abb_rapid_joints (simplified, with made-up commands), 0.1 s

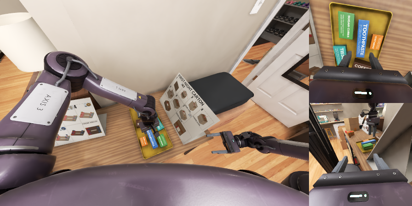R joints 63 77 -131 81 9 79 -148, 286 -329 131, -3 98 -21, 100 4 0, 80. L joints 94 8 -130 101 -51 -3 -156, 379 29 94, 0 0 -100, -41 91 0, 54. Torso joints 799. Base. Head 0 54. Camera 128 -3 750, 58 0 -81, 0 -100 0
T_ROB_R: MoveAbsJ [63.4,77.3,-131.0,80.7,8.6,79.1,-148.1], v10, fine, tool0;
T_ROB_R: g_MoveTo 79.9;
T_ROB_L: MoveAbsJ [94.3,8.3,-129.7,101.2,-50.6,-3.0,-155.7], v10, fine, tool0;
T_ROB_L: g_MoveTo 54.4;
Set_torso [799.1];
Set_base [0.0,0.0,0.0];
Set_head [0.1,54.1];

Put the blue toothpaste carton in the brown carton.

T_ROB_L: MoveAbsJ [93.7,8.4,-129.8,100.5,-50.1,-1.6,-156.9], v30, fine, tool0;
T_ROB_L: g_MoveTo 46.4;
Set_head [-0.1,54.1];
